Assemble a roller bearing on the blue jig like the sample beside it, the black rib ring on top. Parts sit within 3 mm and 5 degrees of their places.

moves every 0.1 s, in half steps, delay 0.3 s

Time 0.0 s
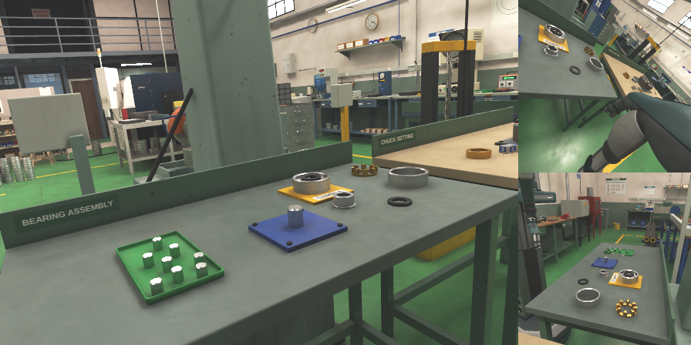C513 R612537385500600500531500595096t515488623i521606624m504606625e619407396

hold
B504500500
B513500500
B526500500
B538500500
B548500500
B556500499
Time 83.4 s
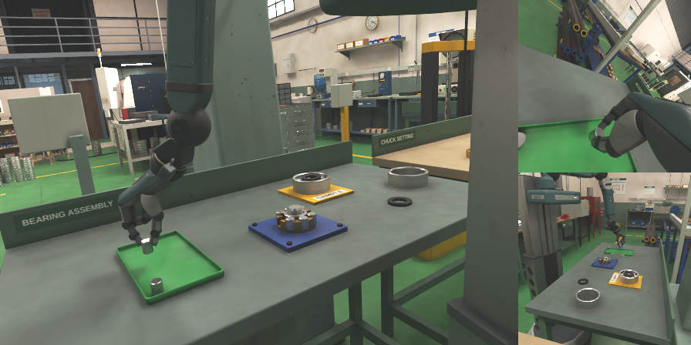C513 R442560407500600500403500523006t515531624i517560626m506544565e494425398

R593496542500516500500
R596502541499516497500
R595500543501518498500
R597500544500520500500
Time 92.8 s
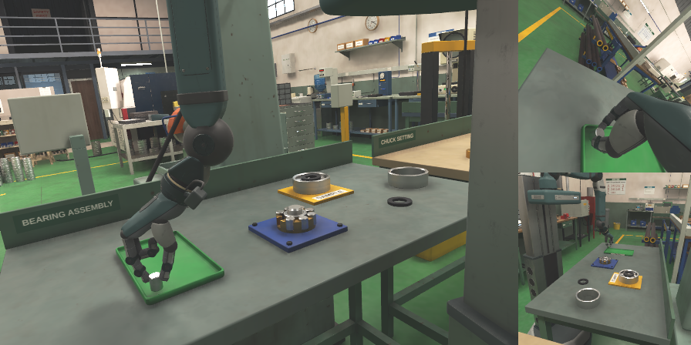C513 R453564381500600500400500505006t515531624i516560625m507544566e492424383

R571482572500520500500m500501499
R577496579500522500500
R578500581500524500500
R578500581501526498500
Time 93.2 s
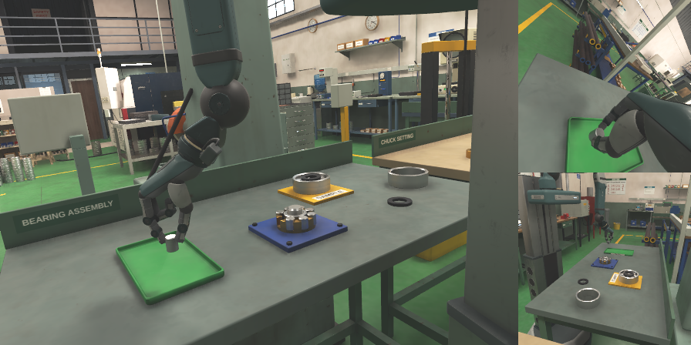C513 R464553391499600500401499515006t515531624i516560625m507544563e494412391

R579500580501528498500
R580500582500528500500
R580500582500530500500
R580502582501532498500
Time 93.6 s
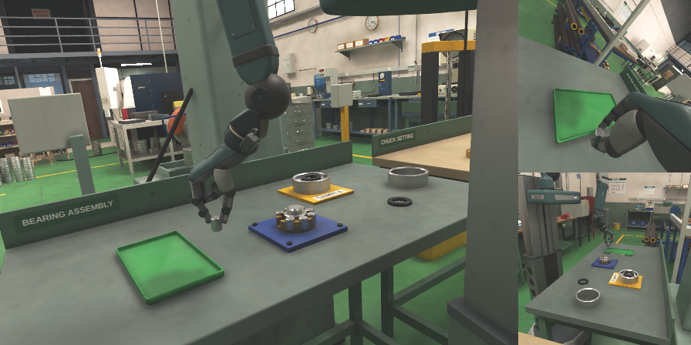C513 R480553408500600500406500534006t515531624i516560625m507545563e498413406

R577504579501530498500
R571506572501530498500
R556512557502524501500
R535522538502514501500
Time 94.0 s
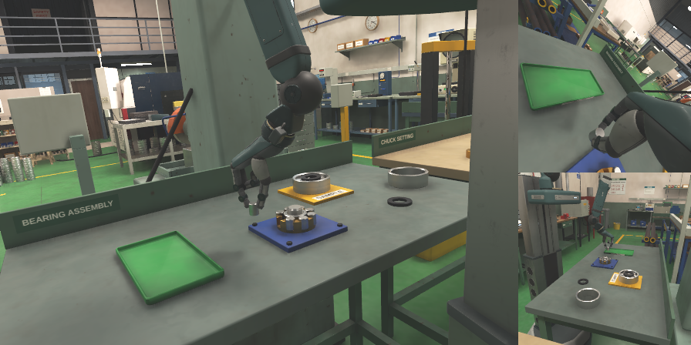C513 R497553425500600499416500555006t515531624i516560625m507545563e506415424

R517522520501506498500
R509516509
R505510503
hold
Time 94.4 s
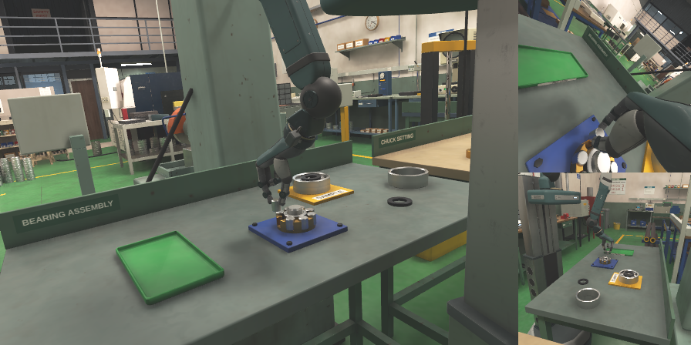C513 R505557434500600500424500565006t515531624i516560625m507545563e512419433

hold
hold
R500504500500502500500
R502508501
R506510501
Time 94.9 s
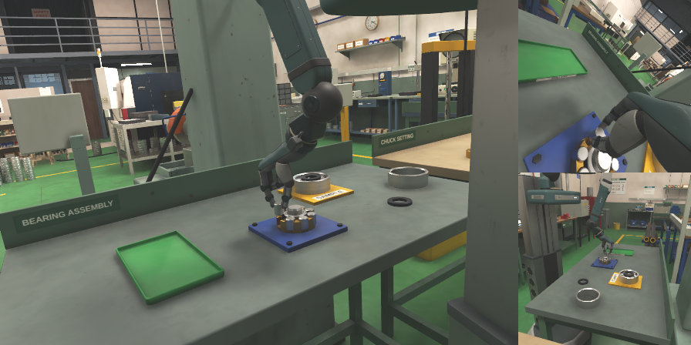C513 R506559434500600500424500565006t515531624i516560625m507545563e512421434

R506508501500502500500t503516495i502485495
R504508502
R502508501
R500508500
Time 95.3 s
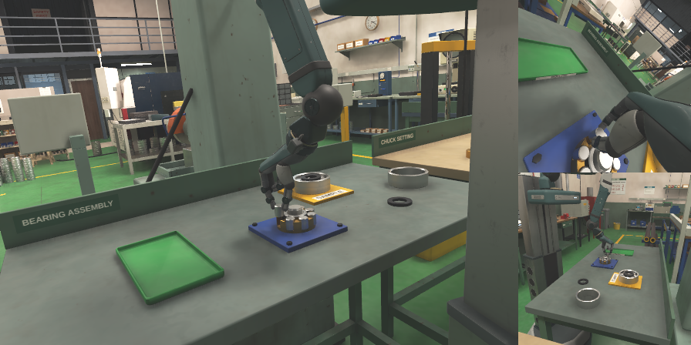C513 R507560434500600500425500566006t515531624i516560625m507545563e513423434

R498508499
hold
R500502500
hold
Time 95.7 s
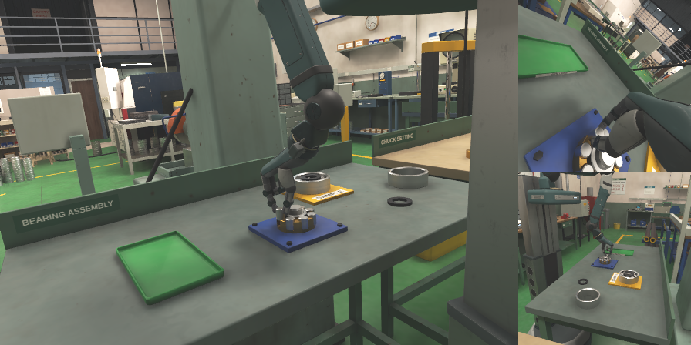C513 R507562434500600500425500566006t517531624i516561626m507545563e513425434

hold
R504498493500498500500
R507498486
R508500488
